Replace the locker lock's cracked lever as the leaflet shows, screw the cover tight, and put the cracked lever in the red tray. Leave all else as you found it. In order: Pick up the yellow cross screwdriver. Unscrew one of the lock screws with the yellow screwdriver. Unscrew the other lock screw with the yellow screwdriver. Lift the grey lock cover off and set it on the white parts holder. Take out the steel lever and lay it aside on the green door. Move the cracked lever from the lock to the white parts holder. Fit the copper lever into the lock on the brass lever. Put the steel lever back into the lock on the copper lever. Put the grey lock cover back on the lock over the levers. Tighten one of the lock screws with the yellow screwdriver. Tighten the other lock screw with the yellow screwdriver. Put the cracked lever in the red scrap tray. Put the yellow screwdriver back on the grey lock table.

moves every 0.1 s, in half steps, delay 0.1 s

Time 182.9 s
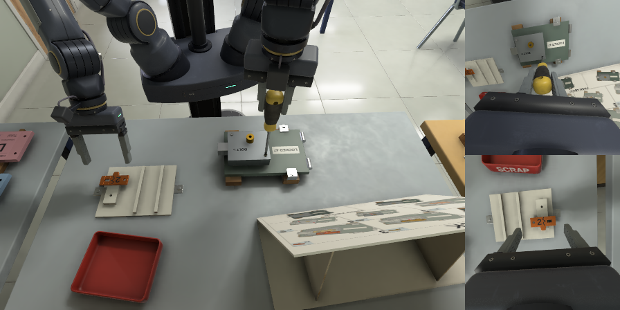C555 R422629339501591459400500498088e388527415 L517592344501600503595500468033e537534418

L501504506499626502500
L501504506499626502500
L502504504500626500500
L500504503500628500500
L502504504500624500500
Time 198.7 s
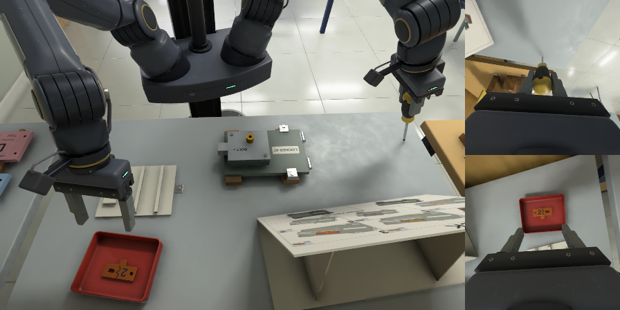C555 R440615295494591459401500514080e399544382 L601611363540591506486500599033e549531428

L499502502501500498504
L496508502
L484512501
L471520499
L458530497499500502500e495502494
L454536496499500502504
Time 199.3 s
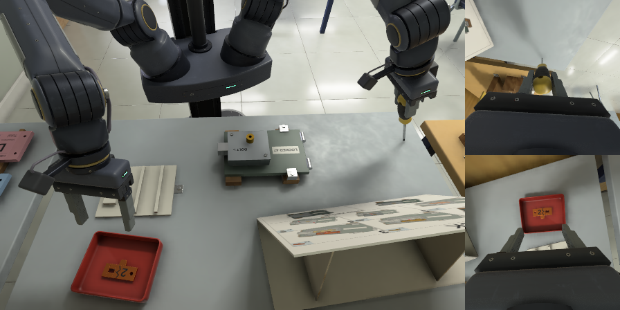C555 R439615295494591459401500514080e400544382 L599613363542591506486500599034e547530427

R500498503 L451542497499500502500
L449546495500500500500
L452552495
L455556494
L461560496498500499504
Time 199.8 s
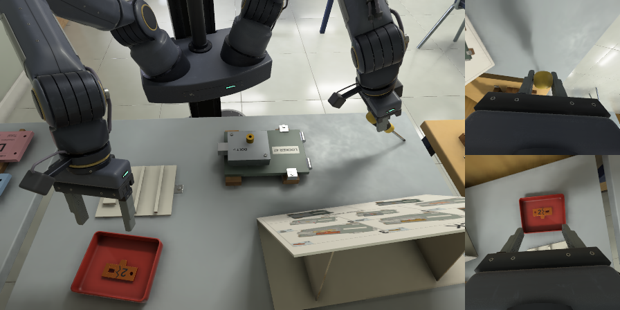C555 R440615295494591459401500514080e400544382 L586624361542590506486500599033e543532423

L467562498
L474560499500500500504
L483554500500500500500
L487550501
L492540501
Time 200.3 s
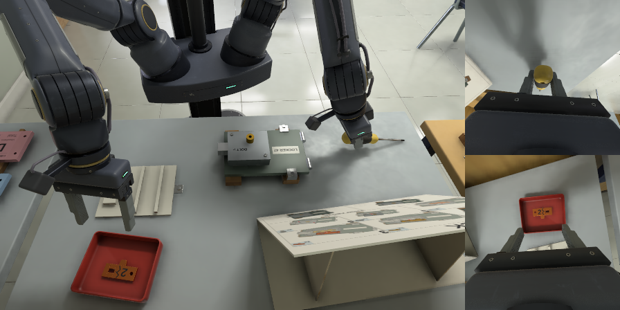C555 R440615295494591459401500514080e399544382 L579640360544590506486500599032e539537415

L496524502
L499508502500500500523
hold
hold
hold
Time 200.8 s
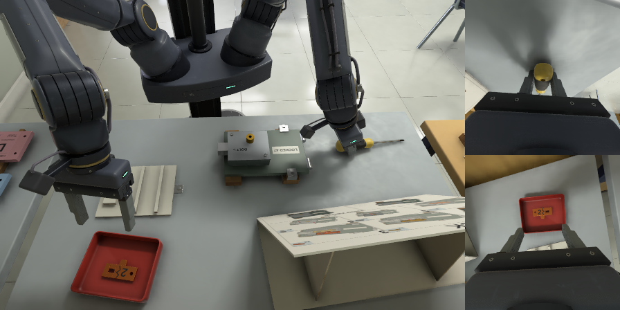C555 R440615295494591459401500514080e399544382 L577645360545589506486500599035e538539412

hold
hold
hold
hold
L499480502
L496460502
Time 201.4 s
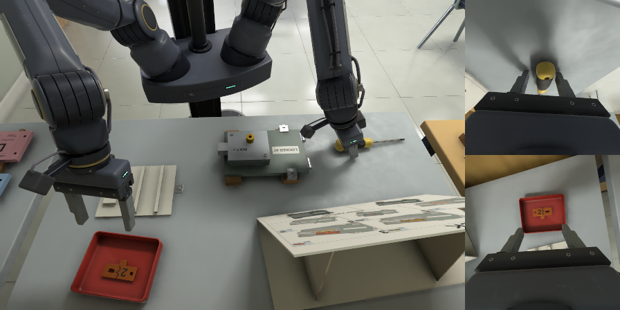C555 R440615295494591459401500514080e399544382 L577645360544590506486500599055e538539412

L494444501
L493440500
L493432500
L492424501
L492416501
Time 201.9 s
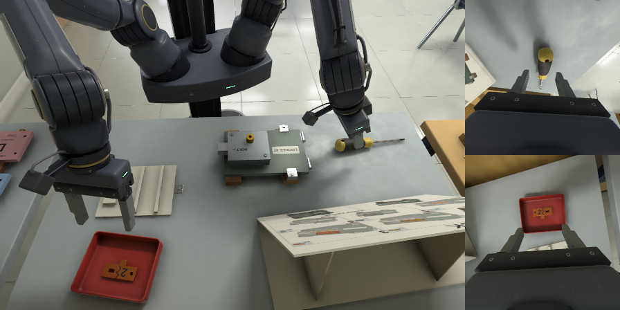C555 R440615295494591459401500514080e399544382 L576632359544590506486500599055e538533419

L494416501
L494428501
L496450502
L497476500
hold
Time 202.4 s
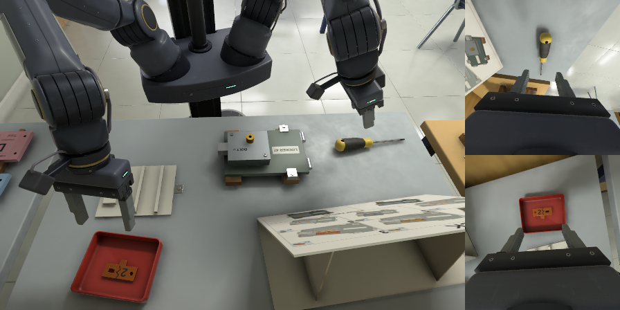C555 R439615295494591459401500514080e399544382 L574614359544590506486500599055e537528426

hold
hold
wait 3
L502500504
hold
hold
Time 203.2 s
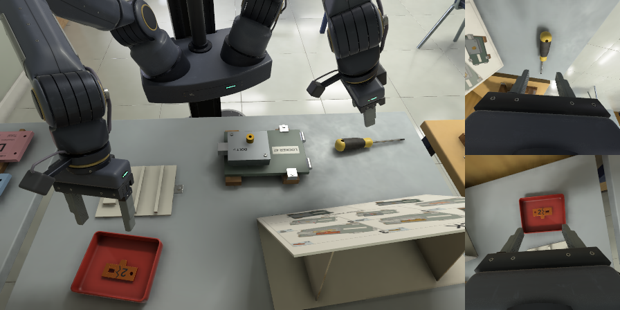C555 R440615295494591459401500514080e399544382 L574612359544590506486500599055e537528426

hold
hold
hold
hold
hold
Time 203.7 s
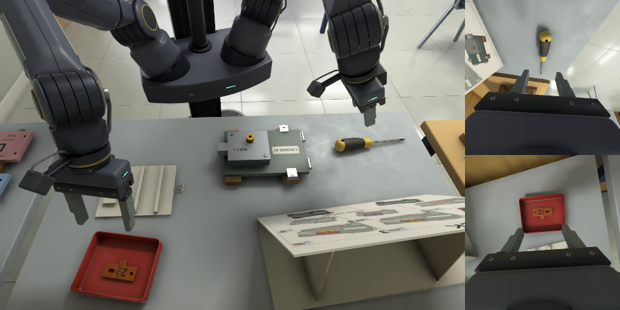C555 R440615295494591459401500514080e399544382 L574613359544590506486500599055e537528427

hold
hold
hold
hold
hold
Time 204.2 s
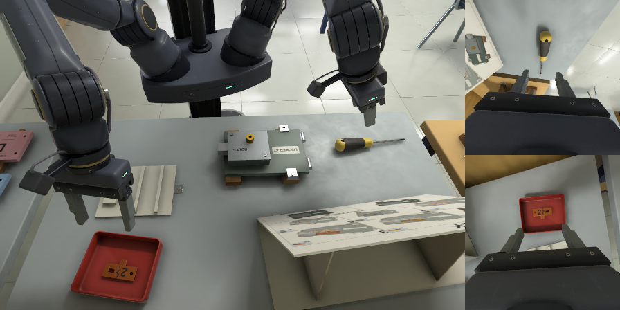C555 R440615295494591459401500514080e399544382 L574613359544590506486500599055e537528427

done
